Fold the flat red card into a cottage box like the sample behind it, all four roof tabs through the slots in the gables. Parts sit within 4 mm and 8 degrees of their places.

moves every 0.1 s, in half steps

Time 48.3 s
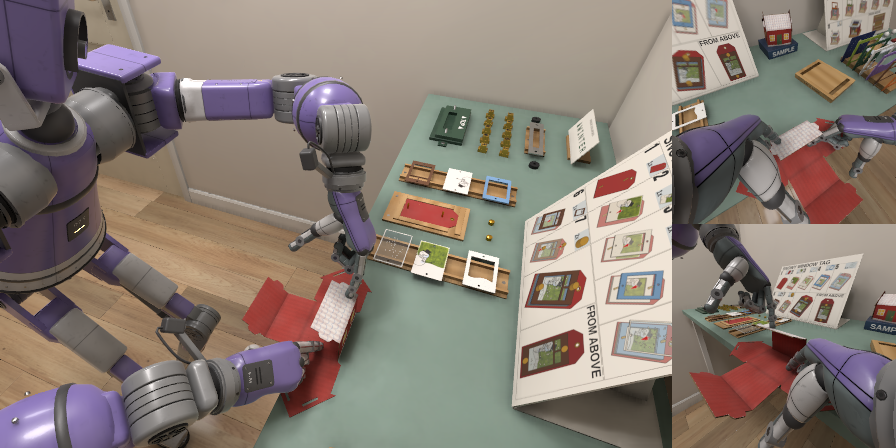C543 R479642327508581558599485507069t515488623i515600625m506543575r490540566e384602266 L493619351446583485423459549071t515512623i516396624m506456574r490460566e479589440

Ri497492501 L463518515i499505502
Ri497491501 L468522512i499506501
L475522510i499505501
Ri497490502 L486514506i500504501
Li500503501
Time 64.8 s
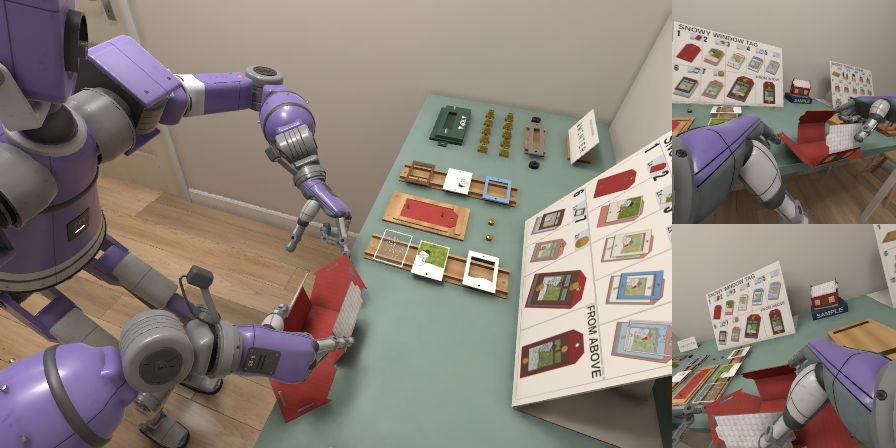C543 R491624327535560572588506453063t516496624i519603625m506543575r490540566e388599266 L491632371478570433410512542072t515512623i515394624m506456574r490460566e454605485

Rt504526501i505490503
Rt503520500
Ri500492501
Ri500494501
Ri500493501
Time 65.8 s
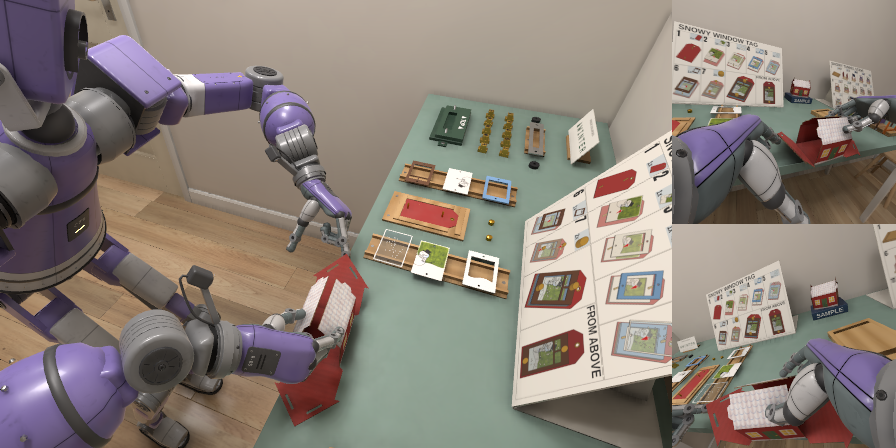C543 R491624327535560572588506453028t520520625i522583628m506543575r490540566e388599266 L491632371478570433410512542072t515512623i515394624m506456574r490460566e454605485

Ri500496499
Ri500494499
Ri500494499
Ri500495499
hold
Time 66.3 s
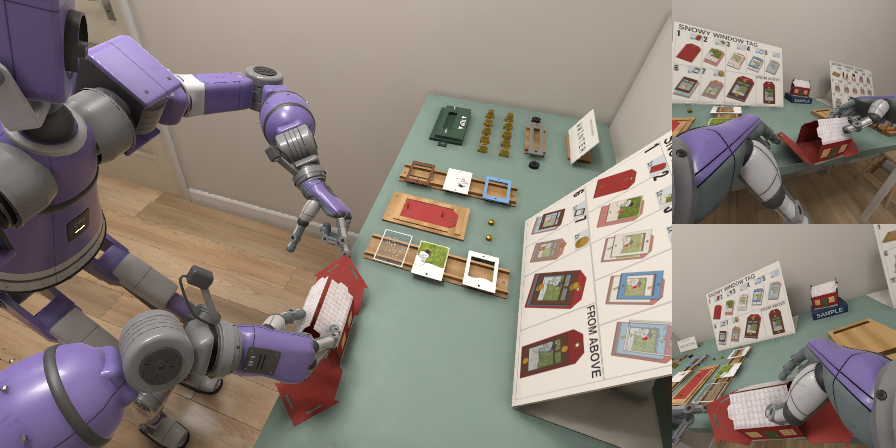C543 R491624327535560572588506453024t520520625i522574626m506543575r490540566e388599266 L491632371478570433410512542072t515512623i515394624m506456574r490460566e454605485

hold
hold
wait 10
R504498499501500504500i500501500
R507496498502500509500
R511500497505500512500
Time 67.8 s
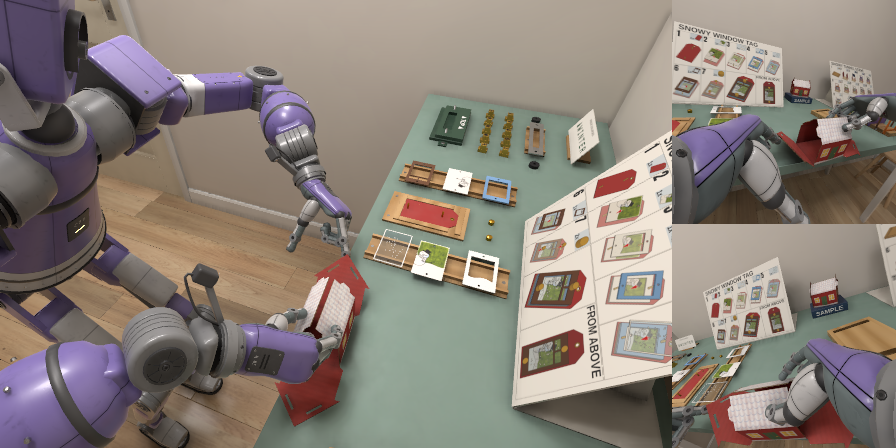C543 R492623327532561572587510453024t520520625i522575626m506543575r490540566e389598266 L491632371478570433410512542072t515512623i515394624m506456574r490460566e454605485

R512504495505500514500e516482502
R509504498e510486501
Re504496501
R500500500
hold
hold
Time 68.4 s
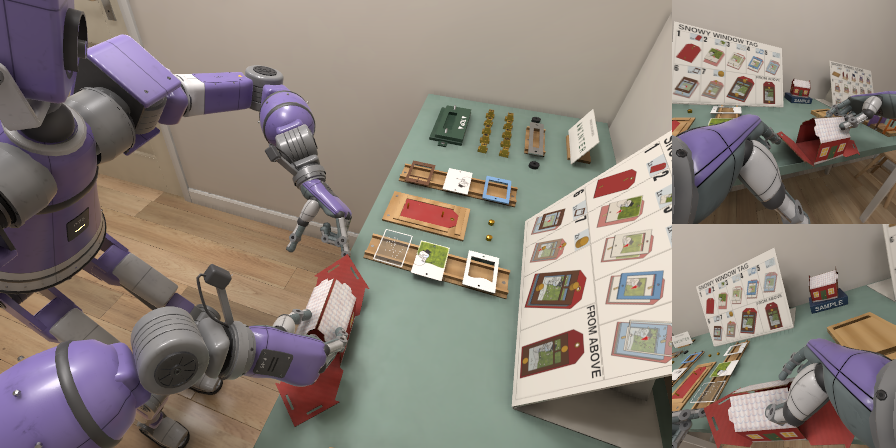C543 R493624327529561573587515453024t520520625i522575626m506543575r490540566e391596267 L491632371478570433410512542072t515512623i515394624m506456574r490460566e454605485

hold
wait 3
R500502500501500502500
R500502500500500500500
hold
R498500501
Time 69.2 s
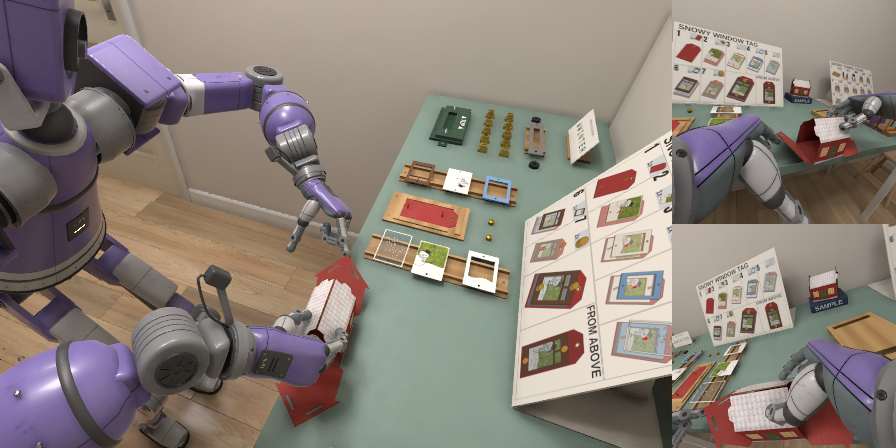C543 R493624327529561573587515453024t520520625i522575626m506543575r490540566e391596267 L491632371478570433410512542072t515512623i515394624m506456574r490460566e454605485

hold
hold
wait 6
R502502499
R502502499501500502500
hold
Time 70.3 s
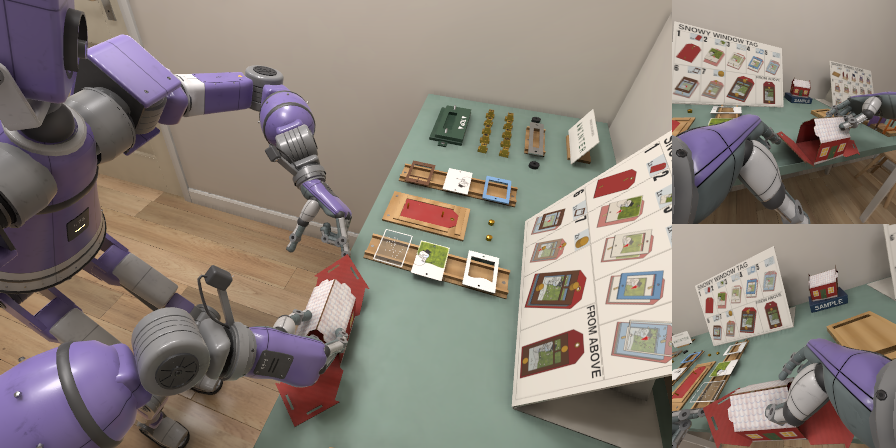C543 R493624327528561574587516453024t520520625i522575626m506543575r490540566e391596267 L491632371478570433410512542072t515512623i515394624m506456574r490460566e454605485

hold
hold
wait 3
L495490486500498500500
L491478473500494500500
L486472467500494500500
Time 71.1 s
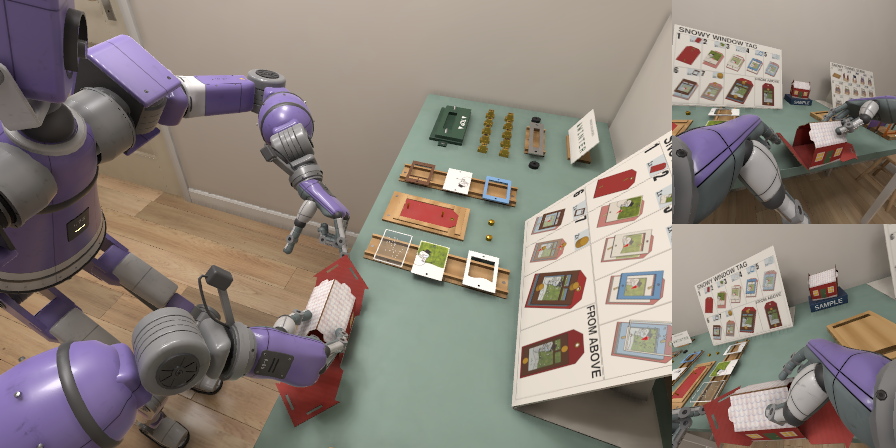C543 R493624327528561574587516453024t520520625i522575626m506543575r490540566e391596267 L490629367480570432409512540072t515512623i515394624m506456574r490460566e456606483

L486474467500496500500
L490478468
L490482468
L492484471
L492488475
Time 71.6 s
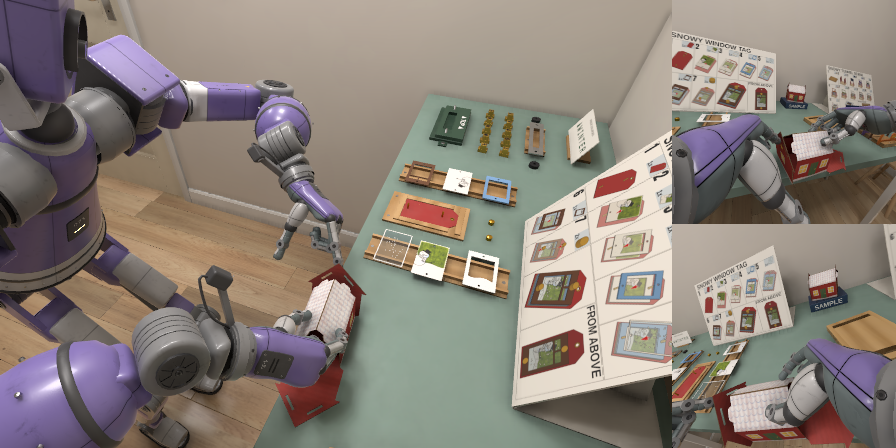C543 R493624326528561574587516453024t520520625i522575626m506543575r490540566e391596267 L487624359480571432409512539072t515512623i515394624m506456574r490460566e461609475

L495492480
L496496484
L497498489
L496498491
L498498493
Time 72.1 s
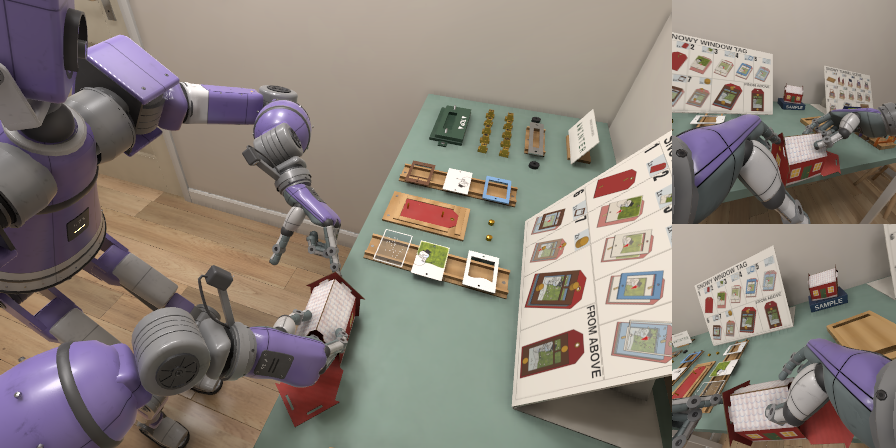C543 R493624326528561574587516453024t520520625i522575626m506543575r490540566e391596267 L486623355480571432409512539072t515512623i515394624m506456574r490460566e464611471

L499500498
hold
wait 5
R500502500 L499500496
R500504500 L498500491
L497500489
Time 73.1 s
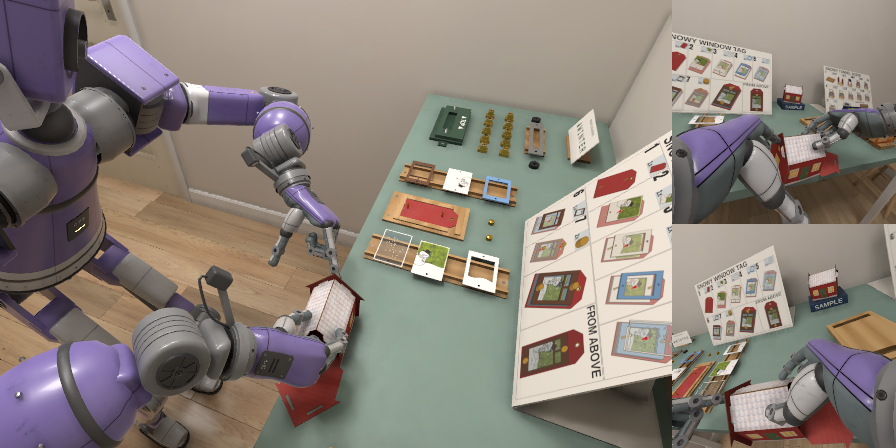C543 R493624327528561574587516453024t520520625i522575626m506543575r490540566e391596267 L486623354480571432409512539072t515512623i515394624m506456574r490460566e464611470

L497500489
hold
hold
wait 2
Li501501500
Li502501501
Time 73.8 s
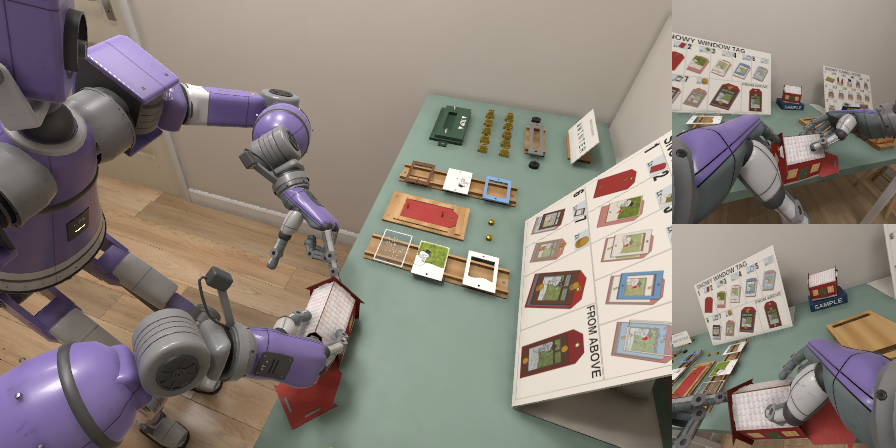C543 R493624326528561574587516453025t520520625i522576626m506543575r490540566e391596267 L486623353480570432409512539072t515512623i514394623m506456574r490460566e465612469

L500500500t500492501i501503501
R500498500 L504492509t500487501i500508502
R500496500t500499500i500501500 L507480519t500484501i500513502
R499492496 L512472516504500499500t500485501i500515501
R498488491t500498500i500502500 L517470505509500496500t500486500i500512500
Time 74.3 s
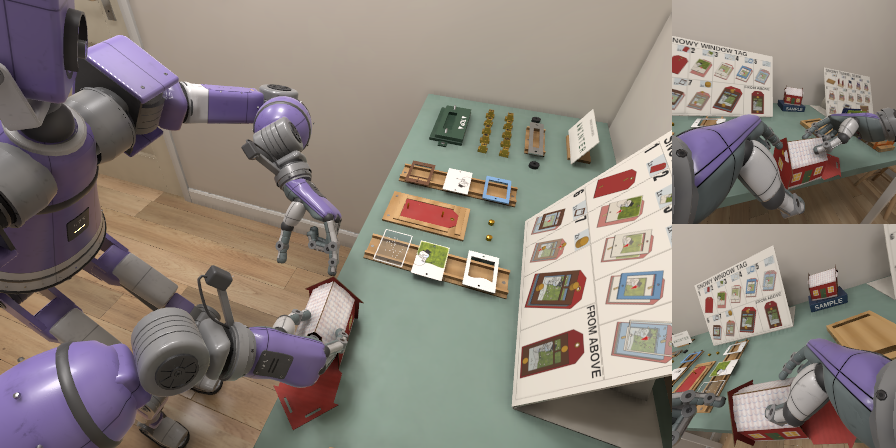C543 R493624326528561574587516453026t520519625i522576626m506543575r490540566e391596267 L487619356481571433409512539048t515495624i515408626m506456574r490460566e465609470

R495484482t498491500i498509500 L524468490516500496500t500488500i500511500e528466473
R490480475t497486500i496514500 L527468476520502495500t500491500i500512500e536466452
R479482469497496497500t496482500i495518500 L529464471522502494500t500497500i500510500
R467490468494490492500t497482500i496517499 L527466468522500494500t500498500i500505500
R454504473491486489500t498483498i498514497 L523470469522500494500t500501500
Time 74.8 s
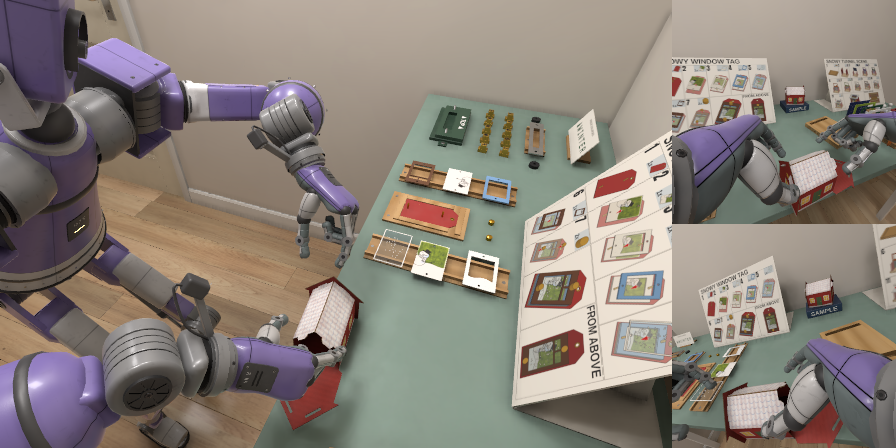C543 R488620320528562573589513456057t516498625i517598626m506543575r490540566e384594264 L494611351484583447410509542028t515483624i515424625m506456574r490460566e473601458

R446510477487484486500 L521472469522502494500t501500500i500501500m500500499r500500499
R444514478487482486500 L514480464522500494500t500501500m501500500r501500500
R444516478487480486500i499504499 L504490462522500494500t500499500i500502500
R444516478487480486500 L495502457522500494500i500501500m500500501r500500501
R443518480487480486500 L490512454522498496500
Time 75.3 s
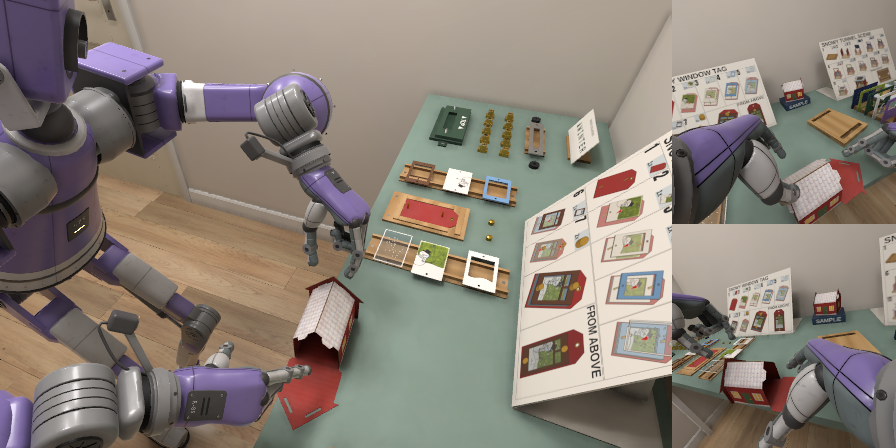C543 R475623314525567570595498469070t515488623i515604624m506543575r490540566e367594262 L497607343487592464410505544027t515483624i515425625m507456574r491460566e479592440

R447526483489484489500 L487520457519498497500t500499500
R454534487492488492500 L489526466516500496500
R461544491495492495500 L492534477e501498475
R470548496 L495538486e500510494
R478546498 L498536491
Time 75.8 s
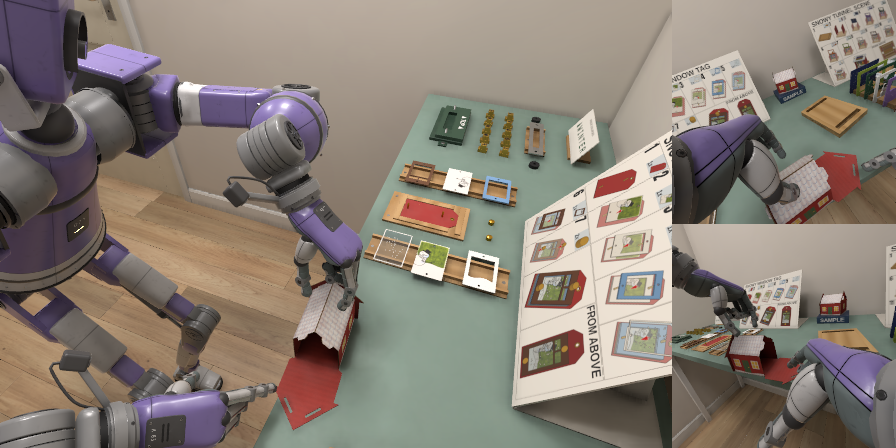C543 R461634310523570567597488480071t515488623i515606624m506543575r490540566e355594263 L495615334490597476410502544026t515482624i515425625m506456574r490460566e480591429

R484538498 L498532493
R492524500 L499518496
hold
R500500500
hold
hold
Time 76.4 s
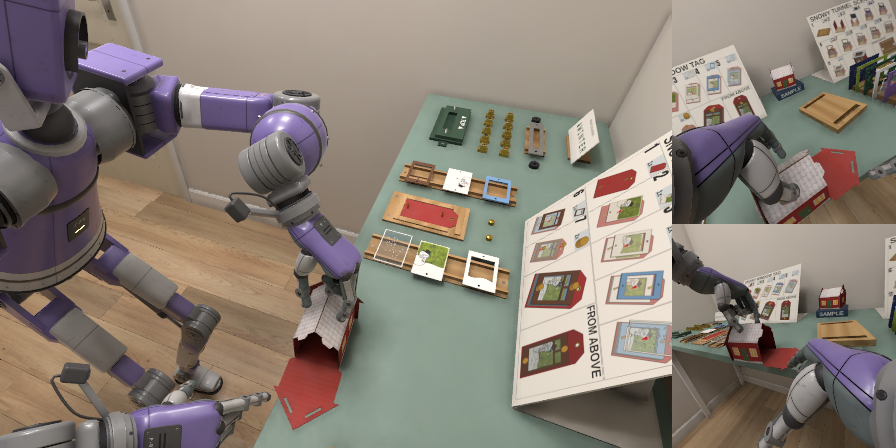C543 R459639310523570567597488480071t515488623i515606624m506543575r490540566e354594263 L495620333490597476410502544026t515482624i515425625m506456574r490460566e480594429

hold
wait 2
L500510500500498500500
L498518499499496498500
L498518499
L500514500
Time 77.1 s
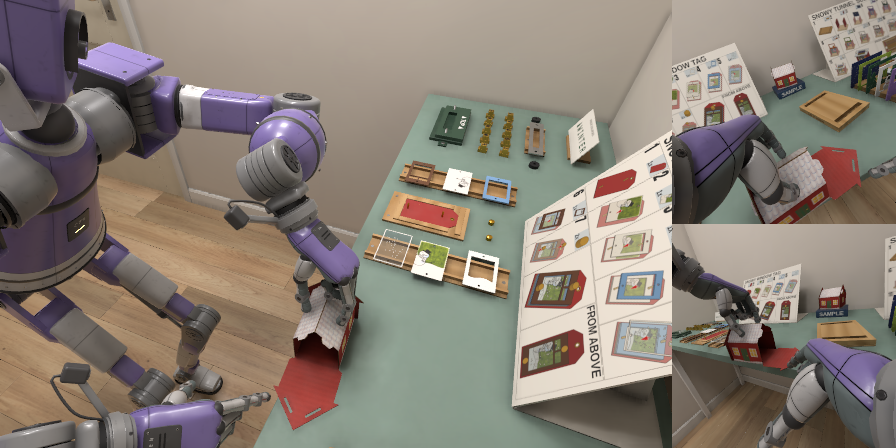C543 R459639310523570567597488480071t515488623i515606624m506543575r490540566e354594263 L494623333492597475409503542026t515482624i515425625m506456574r490460566e479595429

L500512500
L499510502500502500500
L498508501500514500500
L495506503502524501500
L498504501502518501500
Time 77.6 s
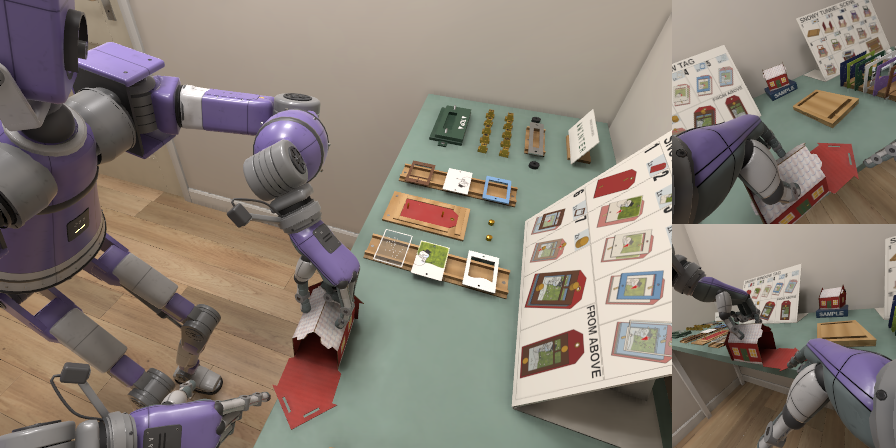C543 R459639310523570567597488480071t515488623i515606624m506543575r490540566e354594263 L494624333489597477414503552027t516482624i515423625m506456574r490460566e479597431

L498504499500508500500t498500500
Li500502500
hold
Lt498500500
Li501503500
Lt498499500
hold
R497510503500502500500 L500506500502498501500
R495534509500506500500 L502506501501492502500i500503500
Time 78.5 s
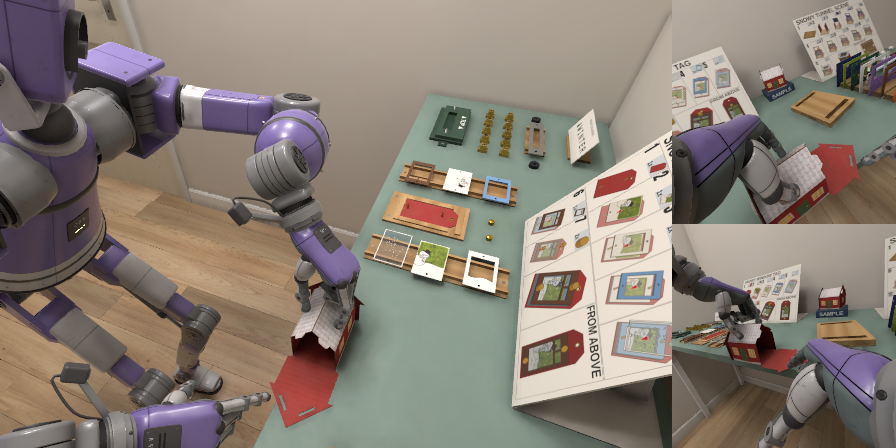C543 R459640310523570567597488480071t515488623i515606624m506543575r490540566e354594263 L494624333489597476415503552027t515482625i515424626m506456574r490460566e479597431

R498544516500506500500 L502506501501488502500
R505536520500506500500 Lt498499500
R514520518 Li500503499
R517500513
R514486508 Lt499498499
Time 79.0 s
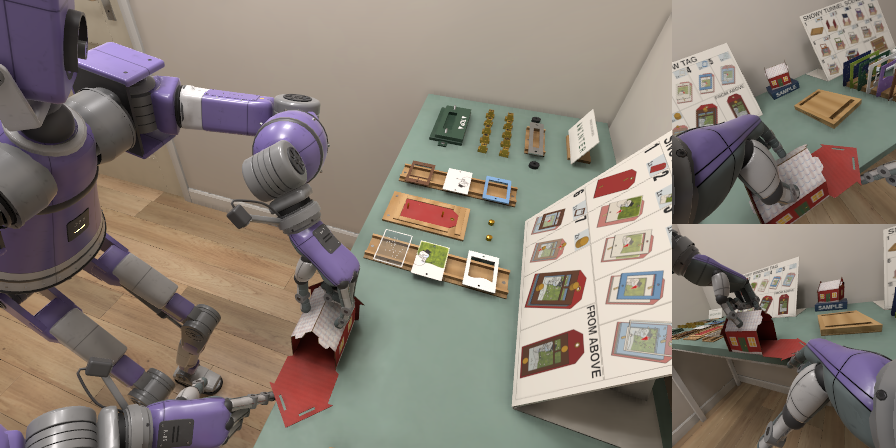C543 R461646314526570566596488476071t515488623i515606624m506543575r490540566e357597263 L494624333489597476412502548027t514483625i515425625m506456574r490460566e479597430

R507474504
R503466503 Lt499497500
R505464505 Lt501498500i500501500m500500499r500500499
R510462509
R513464514e513490497
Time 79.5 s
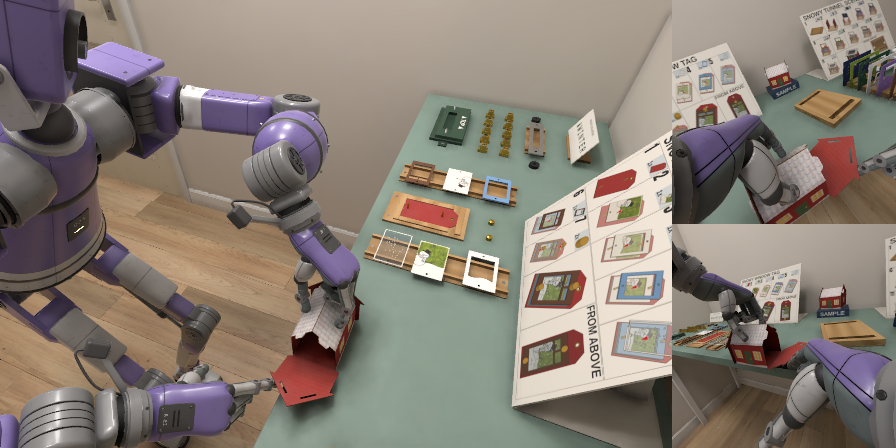C543 R463638316526570566596488476071t515488623i515605624m506543575r490540566e358596263 L494624333489597476412502548027t515482624i516425625m506456574r490460566e479597430

R519468516 Lt500499500i500501500m500500499r500500499
R524472517i501500500
R528476518
R529482516
R525486515
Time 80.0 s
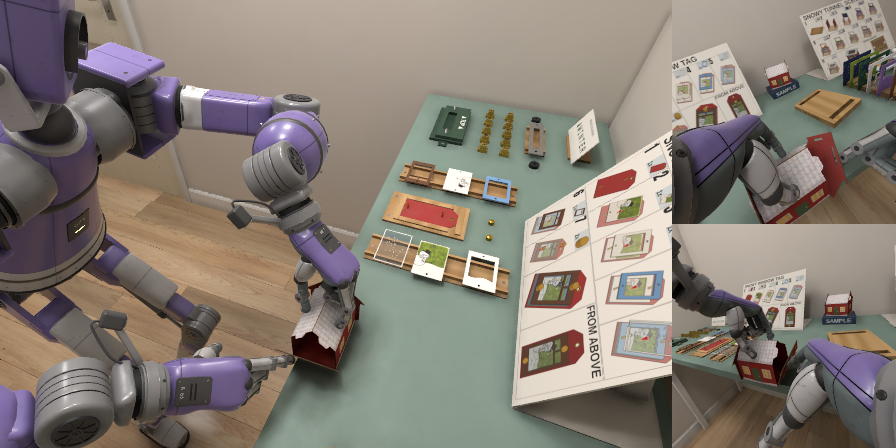C543 R469631320526570566596488476071t515488623i516605624m506543575r490540566e365596262 L494624333490597476412502548027t515483624i516425625m506456573r490460565e479597430

R519492514
R513494512
R511496511i500501499
R508498510
R504500509i500500499
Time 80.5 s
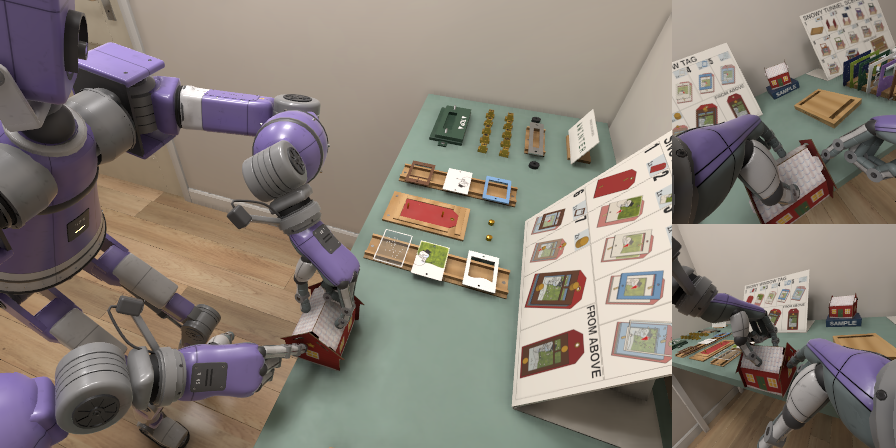C543 R472629324526570566596488476071t515488623i516605623m506543575r490540566e370597263 L494624333490597476412502548027t515483624i516425625m506456573r490460565e479597430

R502500507i500500501
R503500505
hold
R501502502
hold
